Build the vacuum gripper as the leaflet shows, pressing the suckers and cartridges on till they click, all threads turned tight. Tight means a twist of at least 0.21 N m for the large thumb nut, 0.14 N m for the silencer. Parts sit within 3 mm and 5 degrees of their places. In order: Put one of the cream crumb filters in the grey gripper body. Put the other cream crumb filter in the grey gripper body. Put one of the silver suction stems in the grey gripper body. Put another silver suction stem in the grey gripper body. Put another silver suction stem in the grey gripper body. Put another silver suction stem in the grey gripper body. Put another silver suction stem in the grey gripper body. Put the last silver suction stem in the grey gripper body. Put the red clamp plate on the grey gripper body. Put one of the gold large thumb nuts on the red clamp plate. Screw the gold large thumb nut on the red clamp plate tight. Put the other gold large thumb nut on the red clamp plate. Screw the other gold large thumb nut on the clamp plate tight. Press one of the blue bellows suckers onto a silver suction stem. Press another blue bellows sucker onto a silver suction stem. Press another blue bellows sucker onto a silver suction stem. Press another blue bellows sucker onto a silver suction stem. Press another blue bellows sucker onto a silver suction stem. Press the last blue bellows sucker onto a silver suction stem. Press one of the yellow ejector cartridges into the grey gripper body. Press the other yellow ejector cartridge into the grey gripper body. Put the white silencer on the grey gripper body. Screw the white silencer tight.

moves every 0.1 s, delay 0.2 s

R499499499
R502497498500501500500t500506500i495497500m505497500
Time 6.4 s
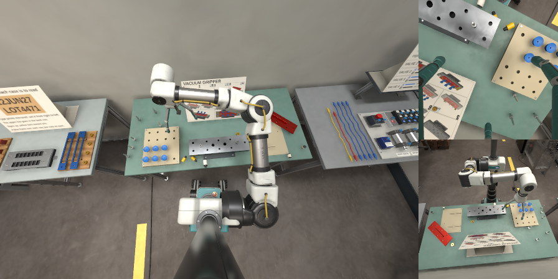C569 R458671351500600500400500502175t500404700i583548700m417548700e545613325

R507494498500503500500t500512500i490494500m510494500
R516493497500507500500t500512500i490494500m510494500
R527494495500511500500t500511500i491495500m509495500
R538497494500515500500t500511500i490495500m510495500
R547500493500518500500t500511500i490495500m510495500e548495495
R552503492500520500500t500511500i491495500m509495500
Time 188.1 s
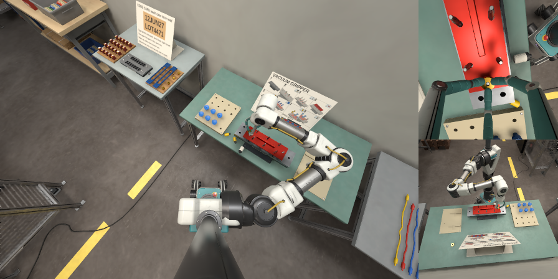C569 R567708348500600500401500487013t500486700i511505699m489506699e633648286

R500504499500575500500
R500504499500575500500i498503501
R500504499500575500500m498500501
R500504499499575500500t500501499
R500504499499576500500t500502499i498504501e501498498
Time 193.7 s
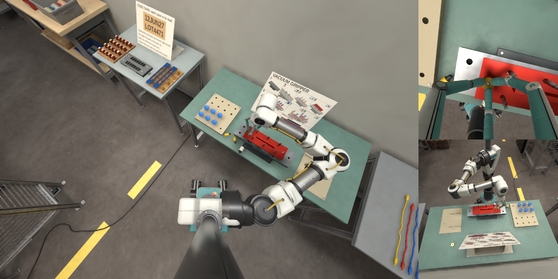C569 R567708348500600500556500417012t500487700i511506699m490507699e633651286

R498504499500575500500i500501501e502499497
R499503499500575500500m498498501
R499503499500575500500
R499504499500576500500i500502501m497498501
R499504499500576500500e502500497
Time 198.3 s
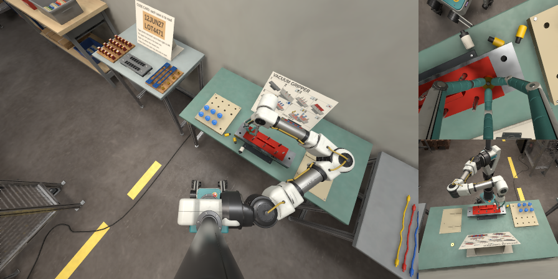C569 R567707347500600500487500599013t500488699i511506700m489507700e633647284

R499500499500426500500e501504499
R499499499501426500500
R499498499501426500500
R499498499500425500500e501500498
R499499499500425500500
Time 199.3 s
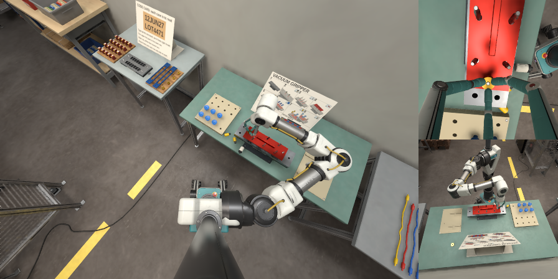C569 R567708348499600499420499441012t500488699i511506700m489507699e633649285

R499499499500425500500
R499499499500425500500
R498499499500426500500e501502499
R498498499501426500500
R499500499501441500500
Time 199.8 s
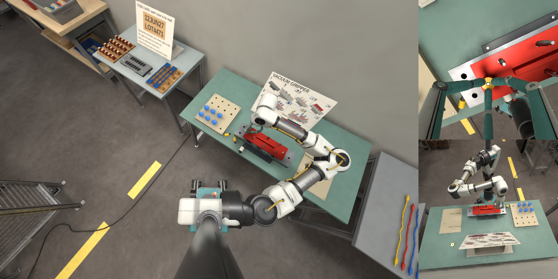C569 R567708348500600499510500401012t500488699i511506699m489507699e633650285

R499503499501468500500
R499504499500504500500
R499504499500536500500
R499504499499558500500e501500498
R499504499499569500500e502499497
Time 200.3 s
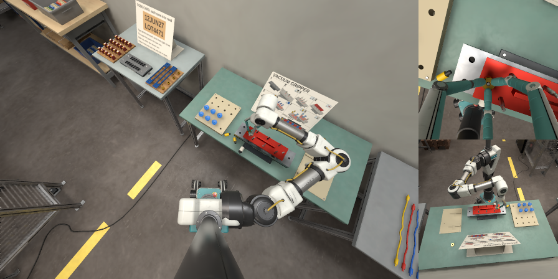C569 R567708348500600500570500428012t500488699i511506699m489506699e633650285

R499504499500574500500i500502501e502497496
R499504499500575500500m499499501
R499504499500575500500
R499504499499575500500m499498501
R499504499499575500500i500503501
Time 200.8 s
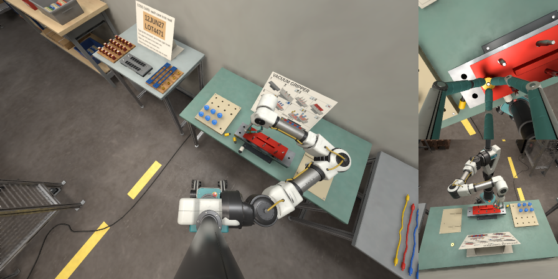C569 R567708348500600500489500401012t500487699i511505699m490508699e633650286

R499504499500576500500e502499497
R499504499500576500500e502499497
R499504499500575500500i499503502m498498502e502499497
R499504499499575500500i499504502e501499498
R499504499499575500500m497498502e501500498
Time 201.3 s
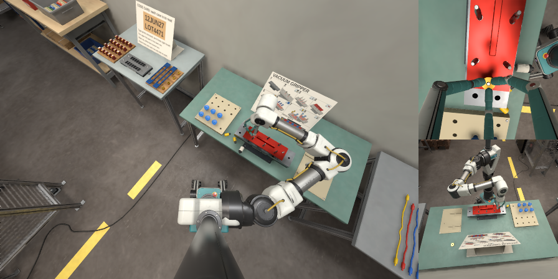C569 R567708348500600500409500458012t500487699i512505699m490507699e633649285

R499505499499576500500i498504501e501501498
R499505499500576500500i498505501e502499496
R499505499500575500500m497499501
R499505499499575500500i499506501
R499505499499575500500i499506501m497500501
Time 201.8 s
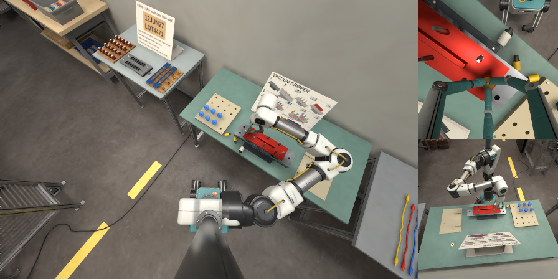C569 R567708348500600500417500556011t500487699i511504700m490506700e633648285

R499505499499575500500m497500501
R499505499499575500500i499507501e502499497
R499505499500576500500
R500504499500576500500i500507501
R500504498500576500500
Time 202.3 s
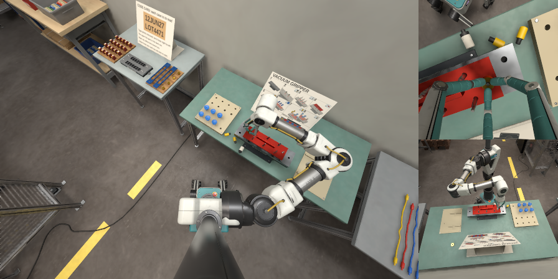C569 R567709348500600500505500600011t500488699i510505699m489506699e633648286

R500504498499575500500i502505501m497501501
R499504498499575500500t500499500m497501501e502498497
R499504499499575500500i502503501
R499504499500575500500t500499501i503503502
R499504498500563500500i503502502
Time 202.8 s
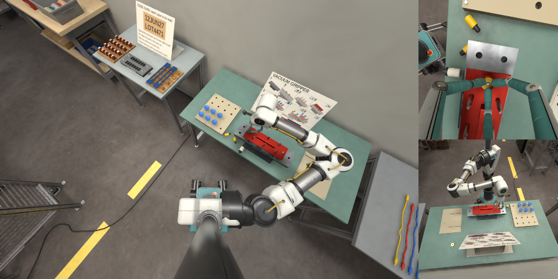C569 R567708348500600500588500547011t500488699i509508699m489506699e633647285

R499504498500541500500i504502502
R499504498500521500500
Rt500500499i504501502m497500502
Ri505501502
Ri505500502m497499502
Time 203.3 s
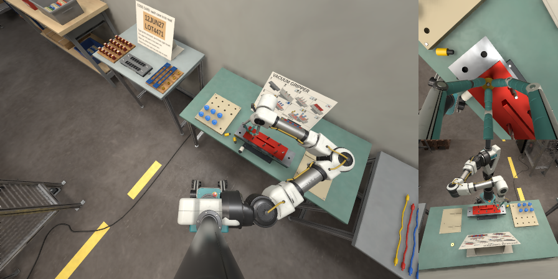C569 R567708348500600500597500475012t500487700i509508699m489507699e633646285

hold
R499501499499498500500i505500502
R499499499499492500500
R499498499500473500500i505500502
R499499499500454501500i505500502
R499499498500439500500i502499500e502502497
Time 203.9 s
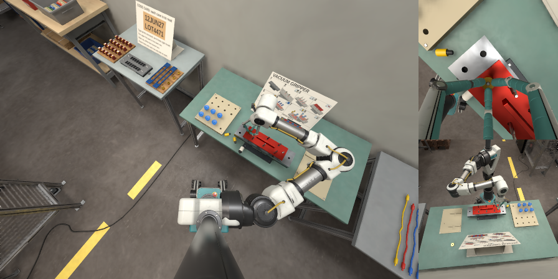C569 R567708348500600500597500476012t500487699i510508700m490506700e633646285

R499499499500432500500i498499499m498502501
R499499499500429500500i497499498
R499499499500429500500i497500499m500504501e501500498
R499499499500429500500i498500499m501504500
R499500500500429500500
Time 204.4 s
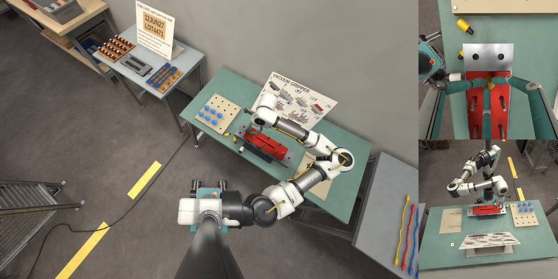C569 R567708347500600500586500550015t500487699i513507700m487504700e633647285

R499499499500428500500m501500499
R499499499500428500500m501499499
R499499499500429500500e502502497
R499499499500429500500m501499499
R499499499500429500500m502499499
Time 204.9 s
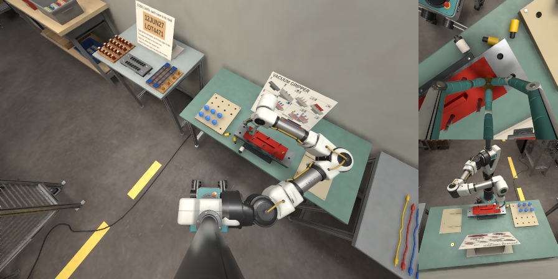C569 R567708347500600500505500600013t500487699i511506699m488507700e633648285

R499499499500428500500
R499499499500428500500
R499499499500429500500e501503499
R498498499500429500500
R498499499500429500500
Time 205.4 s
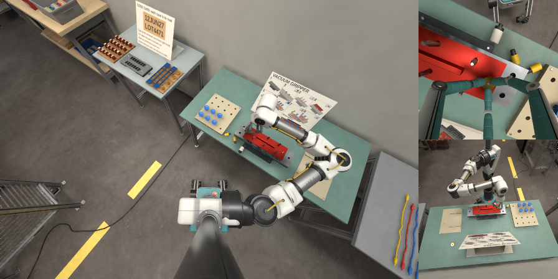C569 R567709348500600500419500558012t500487699i511506699m489506699e633649285

R499498499500428500500e501500498
R499499499501428500500
R499499499501429500500
R499499499501429500500
R499499499500429500500
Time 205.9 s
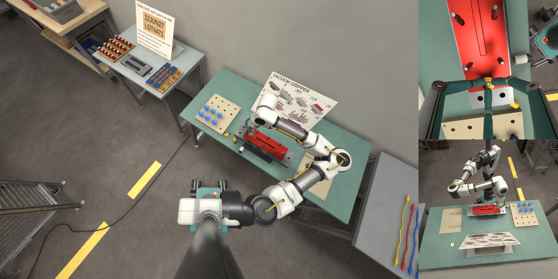C569 R567708347500600500407499464012t500487699i511506699m489506699e633649285

R499499499500433500500e501503499
R499502499
R499504499500486499500
R499504499500522500500
R499504499500549500500m500501501
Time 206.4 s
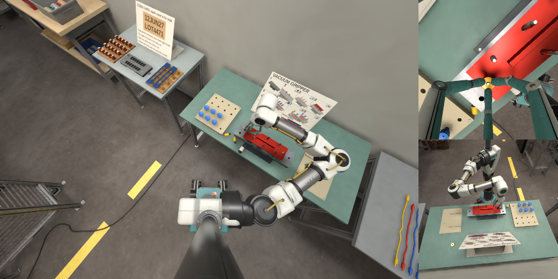C569 R567708347500600500472499404012t500487699i511507699m489506699e633650285

R499504499500565500500e502499496
R499504499500572500500t500504499i496498499m504497499e502497496
R499504499500575500500t500509497i488494496m511493496
R499504499500575500500t500515495i481491493m517489493
R499503499499576500500t500514495i485493494m513491494
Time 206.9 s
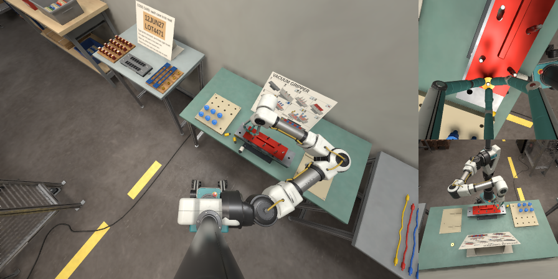C569 R567709348500600500426500433011t500487699i511505699m491507699e633650286

R498502498499575500500t500498502i505505503m493504503
R497502498499576500500i506506503m491504503e501500499
R497502498500575500500i507507504m489504504
R497503498500575500500t500498501i507507503
R498503498500575500500i506507503m494503502e502497496
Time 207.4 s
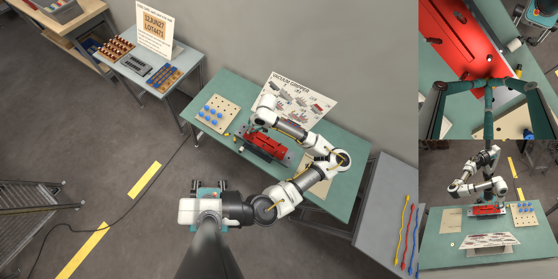C569 R567709348500600500404500530005t500488699i508503698m494504698e633650285

R498503498499576501500i506507503m494504502
R498503499499576501500i507507503
R498503499500576501500i507507503
R499503500500575500500m495502502
R499503499500575500500i507508503e502500497
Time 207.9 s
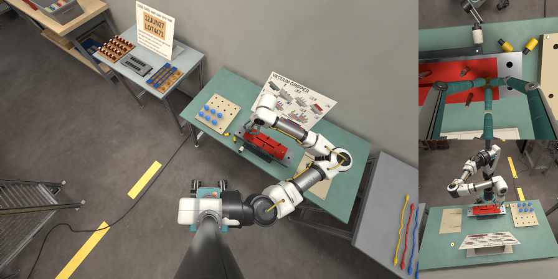C569 R567709348500600500476500597011t500487700i509505699m490506699e633649286

R499503499500575500500m495502503
R499503500500576500500
R499503499500576500500i507508503
R499504498499576500500i502502501e502499497
R499504497499572501500t500501499i496496498m493498502e502499496
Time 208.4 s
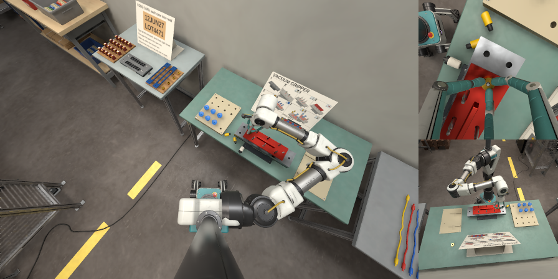C569 R567708348500600501571500571016t500487700i514509701m490508699e633647285

R499504498500553501500i495494498e502499496
Ri496495498m491496503
R498503498500513500500m490495503
Rt500502499m489494503
Rt500503499i499500500m489493503
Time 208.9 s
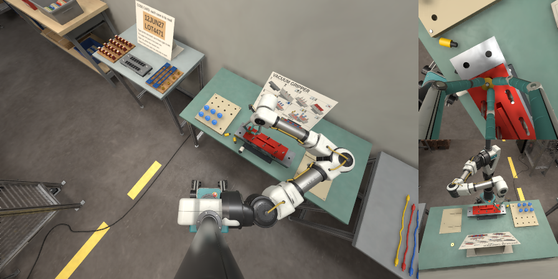C569 R567708348500600500600500494015t500486700i512507700m492511699e633646285

Rm488493503
Rm488493503
R498501497t500496500i506503500m482497503
R498498497t500489500i510506500m476500503
R498496497500489500500t500488500i509505500m473501502
R498496498500470500500t500493500m484505501
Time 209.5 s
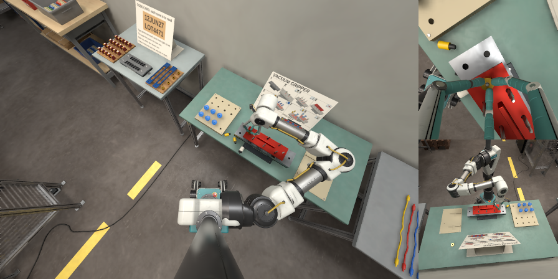C569 R567708348500600500600500490014t500486699i512507700m490508699e633646285

R499497498500451500500t500499500m497503499
R500499498500440500500m501504499e501503498
R500499499500435500500m508504499
R499498499500434500500m509504499
R498499499500433500500e501500498
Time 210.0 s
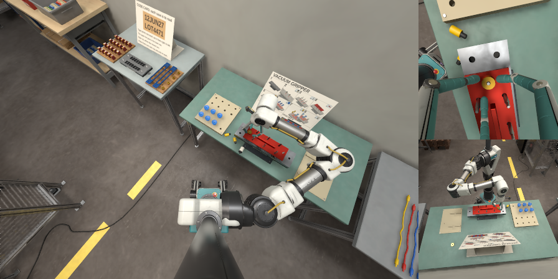C569 R567707347500600500595500533041t500475699i521512700m469509700e633647284

R499499499500433500500m504500500
R499499499500433500500
R499499499500434500500
R499499500500434500500
R499499500500434500500
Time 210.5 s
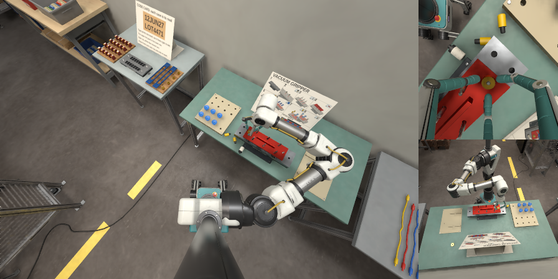C569 R567708347500600500530500595036t500475699i521512700m479512700e633647285

R499498499500433500500e501500498
R499499498500433500500
R499499499500433500500
R499499499500433500500
R499499499500445500500
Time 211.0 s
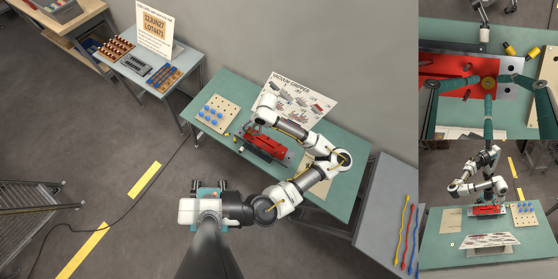C569 R567708348500600500442500582036t500475699i521512700m479512700e633648285

R498498499500464500500
hold
hold
R499499499
hold
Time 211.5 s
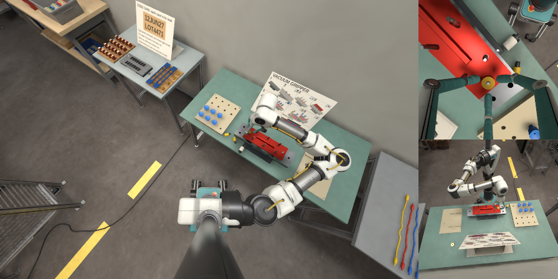C569 R567708348500600500404500528036t500475699i521512700m479512700e633650285

R499500499
R499503499
R499506499
R499509499
R499509499
R499506499
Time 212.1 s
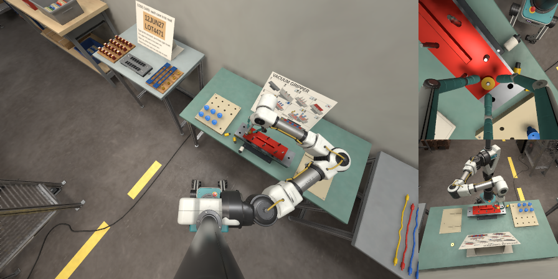C569 R567709348500600499404500526036t500475699i521512700m479512700e633650285

hold
R499500499
Rt500503500i497498500m503498500
Rt500505500i496497500m505497500
R499499499i496497500
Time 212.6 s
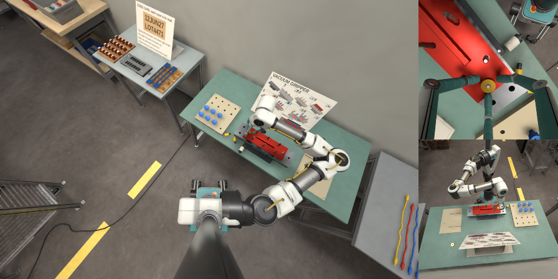C569 R567712348500600500404500526035t500475699i521512700m479512700e633651285

Rt500505500i496498500m504498500
Rt500502499i496498499m504498499
Rt500508497i489494496m511493496
Rt500514495i480489492m520488492
Rt500518494i476486490m524486489
hold
R499498499501503500500
R499498499501506500500
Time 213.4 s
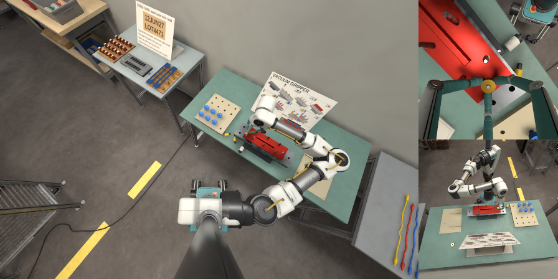C569 R567712348500600499404500526021t500483698i515508699m485508699e633651285

R499498499500511500500m523487490
R499498499500516500500
R499498499500520500500
R499498499500522499500e501498499
R499498499500524499500i475490490m521484490
